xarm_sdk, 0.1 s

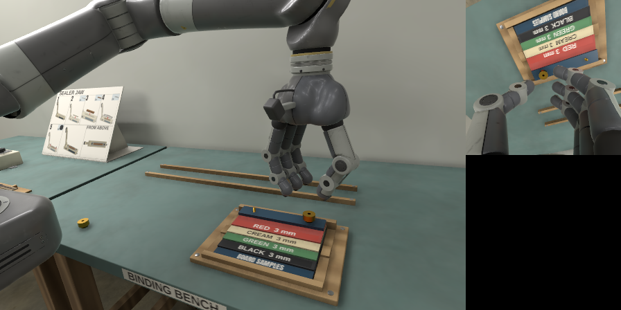R 354 -436 108, 0 0 -100, 45 89 0, 31, tips 0 -28 176, 30 25 178, 0 26 178, -30 25 178. Base. Camera -72 -487 302, 87 38 -31, 38 -92 -8
arm.set_servo_cartesian([353.8, -436.3, 108.1, 179.8, 0.0, 153.4])
arm.set_gripper_position(170)
arm.move_thumb(0.0, -28.0, 175.6)
arm.move_index(30.3, 24.7, 177.5)
arm.move_middle(0.0, 25.9, 178.1)
arm.move_ring(-30.3, 25.4, 177.8)
base.move(0.0, 0.0, 0.0)

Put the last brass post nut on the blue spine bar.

arm.set_servo_cartesian([353.4, -436.4, 108.0, 179.7, 0.0, 153.4])
arm.set_gripper_position(168)
arm.move_thumb(0.0, -28.1, 175.6)
arm.move_index(30.3, 24.4, 177.6)
arm.move_middle(0.0, 25.6, 178.1)
arm.move_ring(-30.3, 25.6, 177.7)
base.move(-17.7, 0.0, 0.1)
